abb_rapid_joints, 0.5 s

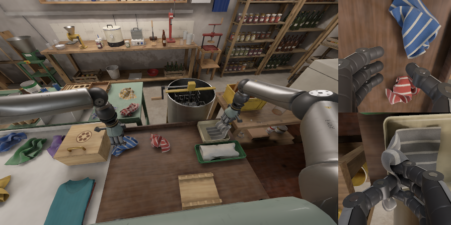R joints 88 48 -113 58 -68 11 11, 597 -482 131, 0 -1 -100, -5 100 -1, 0, tips 0 -5 143, 23 2 145, 0 12 148, -23 0 144. L joints 97 42 -112 104 -72 1 -29, 507 231 186, -1 0 -100, 100 -1 -1, 32, tips 0 26 145, 23 -24 147, 0 -24 146, -23 -24 147. Torso joints 848. Base. Camera 136 -10 775, 68 -7 -73, -11 -99 0
T_ROB_R: MoveAbsJ [88.0,47.5,-113.5,58.2,-67.8,10.9,10.7], vmax, fine, tool0;
T_ROB_R: g_MoveTo 0.0;
T_ROB_R: Set_thumb [0.0,-5.3,143.4];
T_ROB_R: Set_index [23.0,1.7,144.8];
T_ROB_R: Set_middle [0.0,11.8,148.1];
T_ROB_R: Set_ring [-23.0,0.3,144.0];
T_ROB_L: MoveAbsJ [96.8,42.4,-111.8,104.1,-72.4,1.1,-29.4], vmax, fine, tool0;
T_ROB_L: g_MoveTo 31.9;
T_ROB_L: Set_thumb [0.0,25.5,144.8];
T_ROB_L: Set_index [23.0,-23.8,146.5];
T_ROB_L: Set_middle [0.0,-24.1,146.5];
T_ROB_L: Set_ring [-23.0,-23.7,146.6];
Set_torso [847.9];
Set_base [0.0,0.0,0.0];

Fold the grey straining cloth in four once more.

T_ROB_R: MoveAbsJ [91.8,48.5,-113.5,62.1,-70.9,10.6,12.5], vmax, fine, tool0;
T_ROB_R: Set_thumb [0.0,1.2,140.0];
T_ROB_R: Set_index [23.0,1.7,144.7];
T_ROB_R: Set_middle [0.0,1.7,144.0];
T_ROB_R: Set_ring [-23.0,0.3,143.9];
T_ROB_L: g_MoveTo 32.2;
T_ROB_L: Set_thumb [0.0,25.7,144.8];
T_ROB_L: Set_index [23.0,-23.6,146.4];
T_ROB_L: Set_middle [0.0,-24.2,146.4];
T_ROB_L: Set_ring [-23.0,-23.8,146.6];
Set_base [0.2,-0.1,0.0];
